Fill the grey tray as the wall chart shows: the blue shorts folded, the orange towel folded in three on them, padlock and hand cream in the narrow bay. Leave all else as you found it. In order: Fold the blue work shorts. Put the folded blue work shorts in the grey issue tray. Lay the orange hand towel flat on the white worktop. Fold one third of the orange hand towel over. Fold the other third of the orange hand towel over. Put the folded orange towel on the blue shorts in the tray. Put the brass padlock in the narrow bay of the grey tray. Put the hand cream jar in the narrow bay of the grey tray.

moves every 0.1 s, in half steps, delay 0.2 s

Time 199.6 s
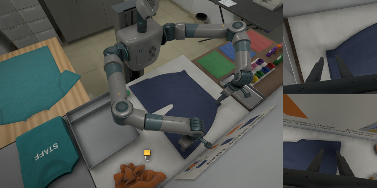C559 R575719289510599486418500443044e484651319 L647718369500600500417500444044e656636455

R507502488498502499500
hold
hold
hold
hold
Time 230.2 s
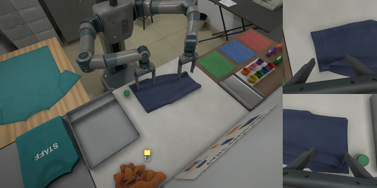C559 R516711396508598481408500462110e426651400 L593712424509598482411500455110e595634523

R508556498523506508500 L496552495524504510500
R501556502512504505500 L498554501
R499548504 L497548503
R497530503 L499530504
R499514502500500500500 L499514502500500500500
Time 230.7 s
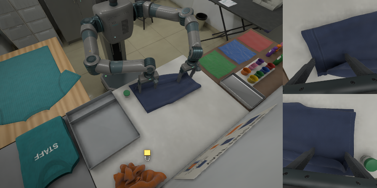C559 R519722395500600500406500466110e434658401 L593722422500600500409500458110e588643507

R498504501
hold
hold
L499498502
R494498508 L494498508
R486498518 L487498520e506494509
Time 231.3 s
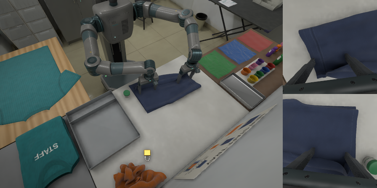C559 R519725395500600500406500467110e434661401 L593725422500600500409500458110e588645507

R477498531 L479498529e512488520
R473496538 L475496536e515486525
R472496541 L473498536e515492525
R471498539 L473498536e513490523
R471498539e478496496 L475498536e513492523
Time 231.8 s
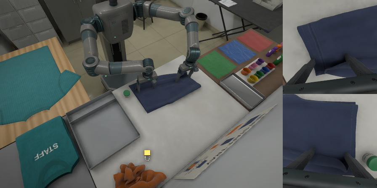C559 R516725399500600500406500467110e431661400 L591725425500600500409500458110e590643510

R471498539 L473496536
R476498534 L478496533
R484498523
hold
hold
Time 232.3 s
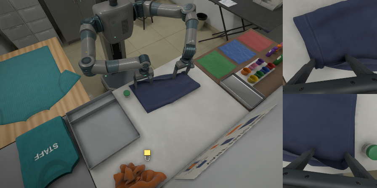C559 R511725407500600500406500467110e426660399 L586725433500600500409500458110e593640516

hold
hold
R495498504 L497498503
R483498513 L495498512
R468500525 L491498521
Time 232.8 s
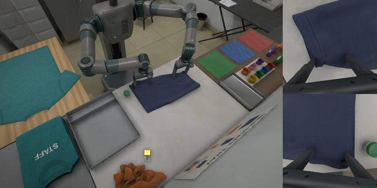C559 R510725408500600500406500467110e425660399 L585725434500600500409500458110e594640517

R456498537 L489498530
R451498540 L488496532
R451496542 L488494532
R453494540 L490490532
R459486534 L490474525
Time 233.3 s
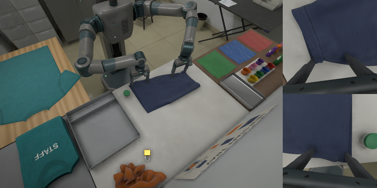C559 R503725413500600500406500467110e420660398 L584725438500600500409500458110e595639520

R467474524 L493458521
R478460510 L496444509
R485450500 L499438502
R494444493 L502438493e487472491
R499442488 L505440486
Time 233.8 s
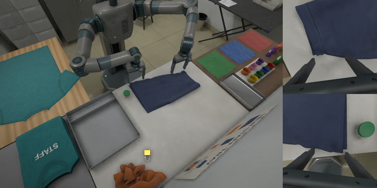C559 R496721419500600500406500467110e414658397 L582718442500600500409500458110e597636525

R503440487 L505446482
R506438484 L508450477
R507440481 L510456475
R511444480 L511460472
R508460485 L507472479
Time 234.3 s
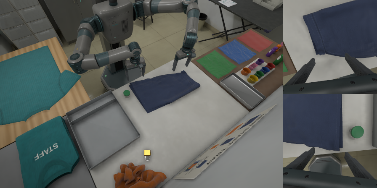C559 R496709416500600500406500467110e414652398 L584707439500600500409500458110e595630524

hold
hold
hold
hold
hold
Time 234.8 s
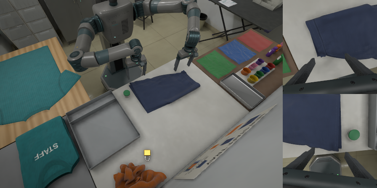C559 R498703413500600500406500467110e415648398 L585703435500600500409500458110e592629520

B503503493
B510509482
L500498500 B518516468
B525521456
B530526445
B536530435
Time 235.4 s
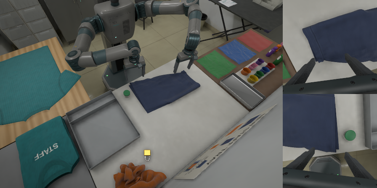C559 R495703409500600500404500473110e413648399 L584702425500600500407500464110e595629512

B540533427
B543535422
B544536420
B545536420
B543535422
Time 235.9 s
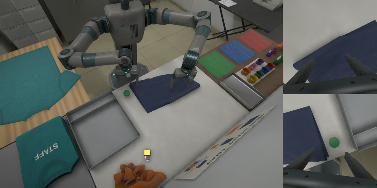C559 R483703392500600500400500497110e401648402 L572703386500600500401500488110e604629470

B540533427
B536530434
B532526443
B525521453
B518516466
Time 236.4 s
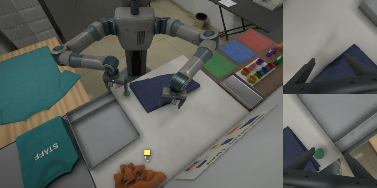C559 R465703378500600500403500523110e388648410 L551703350500600500401500514110e603629421

B511510479
hold
hold
hold
hold
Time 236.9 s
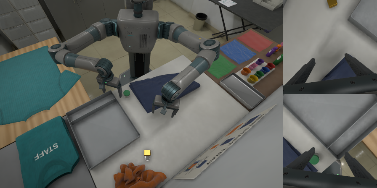C559 R458703375500600500405500531110e384648414 L541703339500600500403500523110e598629402

R500500500
hold
hold
hold
R513498509500496500491 L505498509500498500491
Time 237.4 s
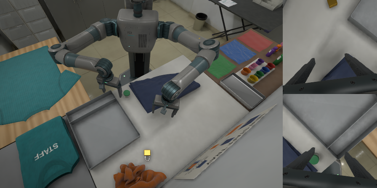C559 R458703375500600500405500531110e384648414 L541703339500600500403500523110e598629402

R526498518500492500500 L510498514500494500500
R547500529500486500500 L516498522500488500491
R562500539500482500491 L523498531500484500500
R578500549500478500500 L527498538500482500491
R588500555500476500491 L531500543500480500500
R592500558500474500500 L531502545500478500491
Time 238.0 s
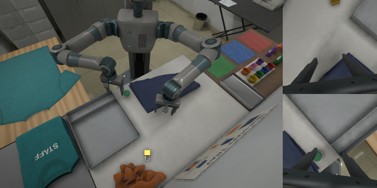C559 R464703378500600500403500525092e387648411 L543703342500600500402500518092e602629404

R593502560500474500491 L532502547500476500500
R593504560500472500500 L530502548500476500500
R594504562499472498500e579494472 L528502548500476500500
R594504562499472498500 L525504547500476500500e534494524
R592504562499472498500 L525506547500476500500e534494524
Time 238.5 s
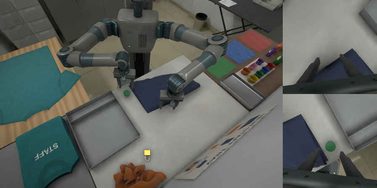C559 R483704390499600500400499507074e401647405 L549703350500600500400500502074e611627409

R590506563502472499500 L523506548500476500497e532494525
R590508563502472499497 L523506548502476499497
R590510563502472499497 L521508548502476499500
R590510563499472498500 L521508548500476500500
R590512563499472498500 L519512549500476500500
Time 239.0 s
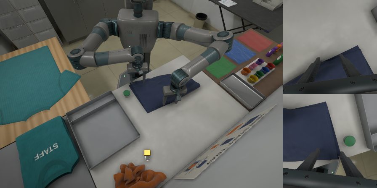C559 R502705402499600500401499487071e419646400 L555705360500600499401500485071e619626415

R588516563499472498500 L518518549500476500500
R586526564500474500500 L515524548502474499500
R581534561500474500500 L513532546502474499500
R574538559500476500500 L512536542500476500500e520510513
R566536552499478498500 L509536539500480500500
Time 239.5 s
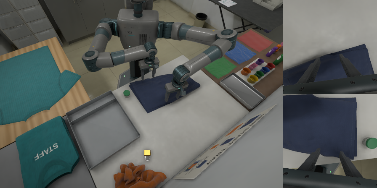C559 R521708414500600500405500468071e439647398 L559709369500600500405500468071e626627420

R553530543499484498500 L507530533500484500500
R540524533499488498500 L503522526500488500500
R524514520
L500506508
hold
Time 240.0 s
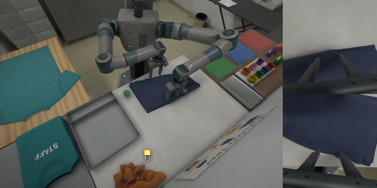C559 R535716424500600500411499454071e455651398 L561716376500600500411500454071e630629423

hold
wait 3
R497498503
hold
hold
R496500501
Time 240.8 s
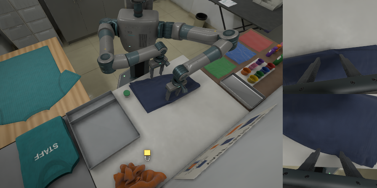C559 R536717425500600500412500453071e456652398 L562717377500600500412500453071e630629423

hold
hold
R499498502
R499500502 L499500502
R499510502 L497510505
R499524502 L497524505
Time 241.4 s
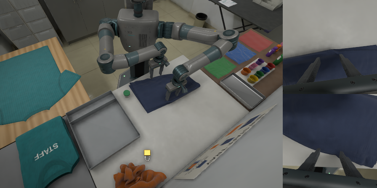C559 R536717425500600500412500453071e456652398 L562717377500600500412500453071e630629423

R499534502 L495536505
R499538502 L495540505
R498540501 L496540507
R499538502 L498538507
R499528502 L498530507
